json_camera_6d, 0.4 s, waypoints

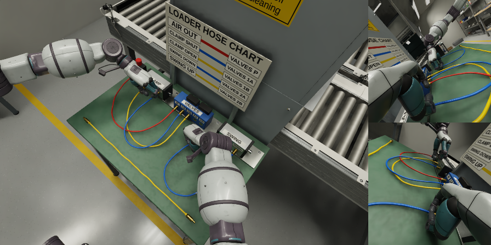R 30 100 970, -6 49 87, -41 -80 43, 0, tips 24 50 131, 28 65 133, 9 54 89. L -154 -124 1000, 32 61 73, -79 -26 56, 8, tips 24 -38 133, 26 -79 135, 8 -54 93. Base. Camera 1746, 6 -50 -86
{"right": {"position": [0.030, 0.100, 0.970], "rotation": [-0.910, 0.330, -0.251, -0.410, -0.804, 0.429], "gripper": 0.000, "thumb": [0.024, 0.050, 0.131], "index": [0.028, 0.065, 0.133], "middle": [0.009, 0.054, 0.089]}, "left": {"position": [-0.154, -0.124, 1.000], "rotation": [-0.530, 0.751, -0.394, -0.786, -0.260, 0.561], "gripper": 0.008, "thumb": [0.024, -0.038, 0.133], "index": [0.026, -0.079, 0.135], "middle": [0.008, -0.054, 0.093]}, "base": [0.000, 0.000, 0.000]}

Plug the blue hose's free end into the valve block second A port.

{"right": {"position": [0.022, 0.067, 0.936], "rotation": [-0.843, 0.450, -0.295, -0.520, -0.823, 0.228], "gripper": 0.000, "thumb": [0.026, 0.059, 0.128], "index": [0.029, 0.056, 0.130], "middle": [0.009, 0.054, 0.082]}, "left": {"position": [-0.154, -0.124, 0.999], "rotation": [-0.530, 0.751, -0.394, -0.786, -0.260, 0.562], "gripper": 0.008, "thumb": [0.024, -0.037, 0.133], "index": [0.026, -0.079, 0.135], "middle": [0.008, -0.054, 0.093]}, "base": [0.000, 0.000, 0.000]}
